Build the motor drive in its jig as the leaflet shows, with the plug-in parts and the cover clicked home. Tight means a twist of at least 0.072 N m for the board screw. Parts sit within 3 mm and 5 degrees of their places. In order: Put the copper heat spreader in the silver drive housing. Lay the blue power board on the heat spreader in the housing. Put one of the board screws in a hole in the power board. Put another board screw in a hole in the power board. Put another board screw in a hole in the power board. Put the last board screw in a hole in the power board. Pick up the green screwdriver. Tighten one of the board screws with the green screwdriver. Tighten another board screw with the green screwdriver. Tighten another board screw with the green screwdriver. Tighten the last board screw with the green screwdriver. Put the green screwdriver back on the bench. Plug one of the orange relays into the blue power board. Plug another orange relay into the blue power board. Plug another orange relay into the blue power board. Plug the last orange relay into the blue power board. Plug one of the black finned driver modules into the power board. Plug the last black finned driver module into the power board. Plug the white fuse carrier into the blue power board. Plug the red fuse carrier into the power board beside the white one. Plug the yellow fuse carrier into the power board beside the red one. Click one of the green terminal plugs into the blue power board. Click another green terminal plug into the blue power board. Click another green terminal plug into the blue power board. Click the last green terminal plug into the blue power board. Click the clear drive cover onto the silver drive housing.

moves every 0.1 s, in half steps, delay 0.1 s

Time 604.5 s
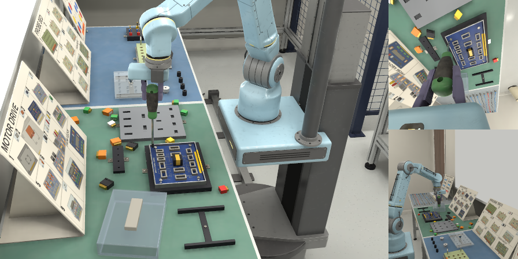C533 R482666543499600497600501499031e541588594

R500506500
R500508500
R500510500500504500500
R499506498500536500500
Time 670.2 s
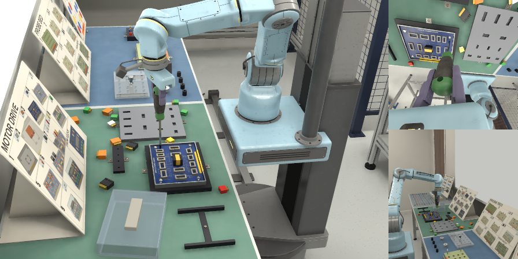C533 R481667547503600501453501588031e559605559

R508504494500568500500
R506504493500564500500
R503504497500542500500
hold
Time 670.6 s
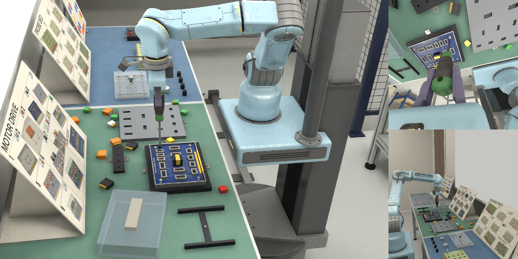C533 R482667546503600499494501600031e562610553

hold
hold
R500494500501494502500
R498486501501484502500
R496488502500470500500
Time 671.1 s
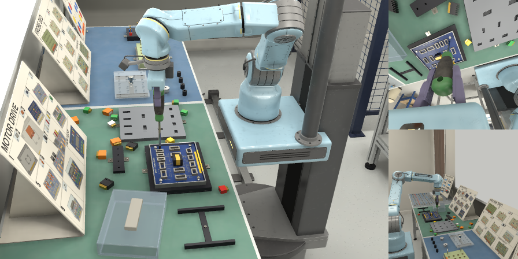C533 R482667546503600499499501600031e562611552

R494496502499454498500
R493498503500428500500
R491498504500404500500
R488500503500396500500
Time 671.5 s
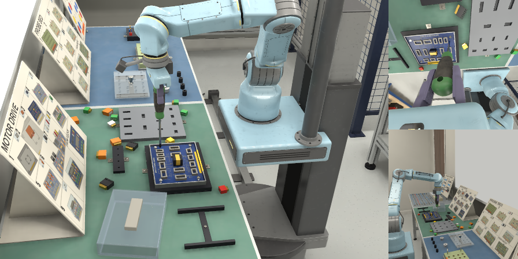C533 R481665547503600500463501593031e560605558

R487500501500394500500
R490498498499392498500
R490498496499398498500
R491498493498414501500
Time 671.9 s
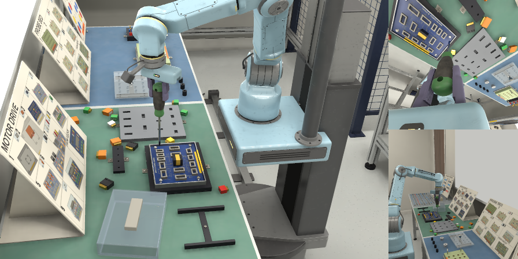C533 R479666547502600503408501538031e554598568

R496498495498438501500
R499500498500470500500
R499502498
R499506498
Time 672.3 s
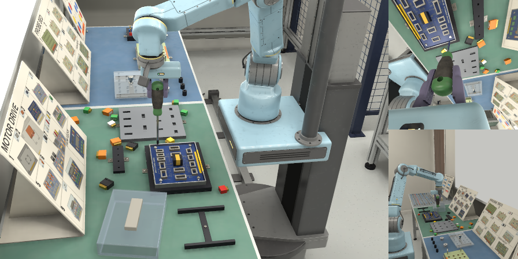C533 R477665546500600503400500491031e551595574

R500508500500500500500
R501508502
R501508502500504500500
R503506503502530499500
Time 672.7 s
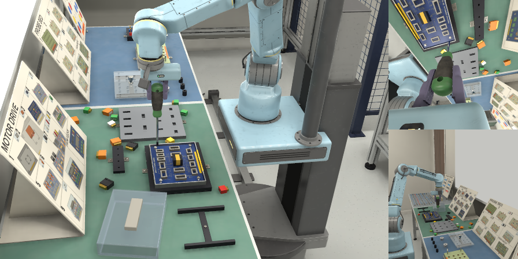C533 R477667546500600503400500491031e551595573

R504504505502556499500e513516475
R506504504502566499500
R507504501500564500500
R504504500500540500500
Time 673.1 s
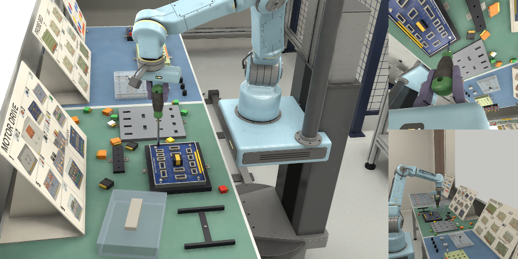C533 R478667547501600503402500519031e553598569

hold
R502504499
hold
hold
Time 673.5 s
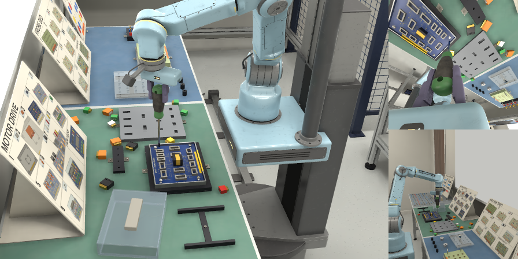C533 R478667547501600503409500541031e554599567

R500498500
R500492500
R500490500
hold
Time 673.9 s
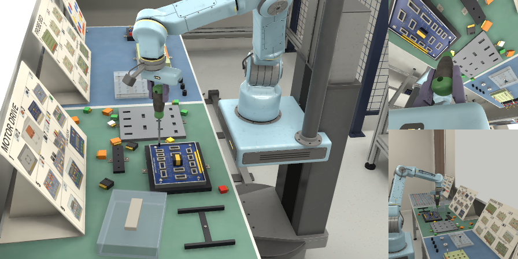C533 R479667547501600503409500541031e554598568

R500502500
R500506500
R500508500
R500508500
